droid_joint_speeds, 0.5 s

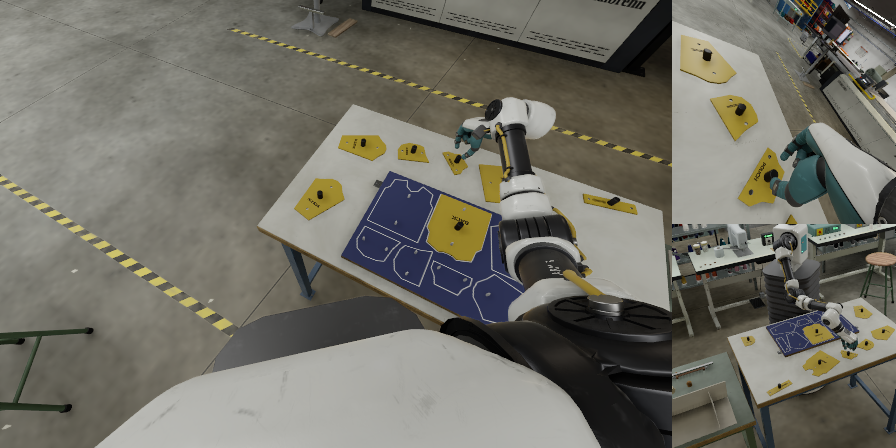R joints 32 37 64 46 -64 -23, 563 -509 902, 3 1 -100, 100 9 3, 16, tips 15 25 124, 15 69 126, 7 43 74, -10 40 66, -21 39 60. Torso joints 404. Base. Camera 63 -19 1489, 48 -10 -87, -20 -98 0

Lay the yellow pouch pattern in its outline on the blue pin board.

[0.00, 0.00, -0.04, 0.01, 0.03, -0.03, 0.84, 0.000, 0.002, 0.000, 0.000, 0.000, 0.000, 0.000, 0.000, 0.000, 0.000, 0.000, 0.000, 0.000, 0.000, 0.000, 0.000, 0.000, 0.000, 0.000]
